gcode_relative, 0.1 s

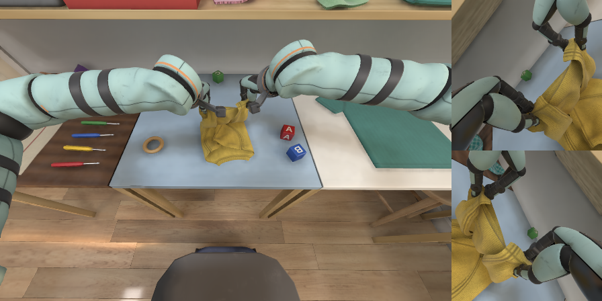R 598 -63 140, 18 1 -98, 86 49 16, 0, tips 13 31 105, 18 43 106, 5 43 106. L 574 60 140, 18 0 -98, -98 12 -18, 0, tips 12 -32 105, 19 -42 105, 3 -41 106. Base. Head 0 40. Camera 230 0 449, 54 0 -84, 0 -100 0

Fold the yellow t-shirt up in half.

T1 G91 G1 X-3.0 Y-0.1 Z-1.4
T2 G91 G1 X-3.0 Y-0.2 Z-1.5
